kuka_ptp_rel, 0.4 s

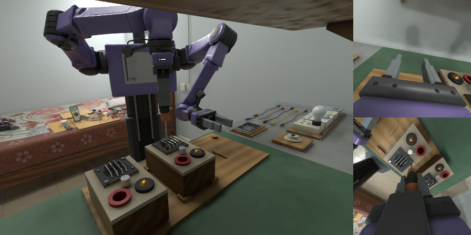R joints 112 11 75 68 -32 -107 11, 561 -21 1073, 0 0 -100, 98 -22 0, 30. L joints 111 13 27 122 -113 -132 23, 524 203 948, 94 35 -6, 35 -94 0, 54. Torso joints 760. Camera 1036 -143 1184, -90 30 -32, 32 95 -4

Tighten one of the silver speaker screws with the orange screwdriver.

R: PTP_REL {A1 6.91, A2 -2.24, A3 -10.56, A4 1.09, A5 6.77, A6 7.46, A7 38.20}
R: GRIP(0.2)
L: PTP_REL {A1 0.04, A2 0.02, A3 0.01, A4 0.06, A5 0.03, A6 -0.04, A7 0.01}
